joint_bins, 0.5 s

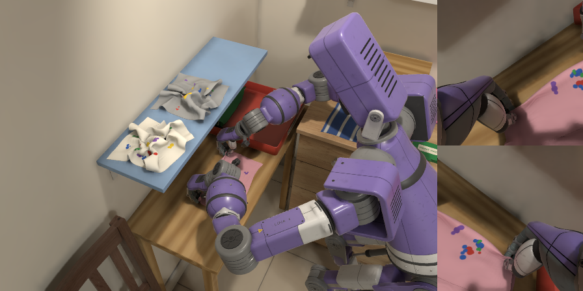R joints 100 28 -85 95 36 -69 68, 589 -29 15, 0 1 -100, 99 11 0, 0, tips 17 43 122, 21 57 125, 4 55 124, -12 53 122. L joints 99 50 -86 108 36 -68 75, 563 184 14, 0 0 -100, -99 -11 0, 0, tips 17 -44 121, 21 -58 125, 4 -57 124, -12 -55 122. Torso joints 342. Base. Camera 37 833 1168, 38 -56 -73, -85 -53 -4

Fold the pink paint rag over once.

128 135 130 149 110 121 140 0 128 128 128 128 128 128 128 128 128 128 127 128 128 135 131 146 111 122 138 0 128 126 127 128 129 128 128 129 128 128 129 128 128 128 128 128
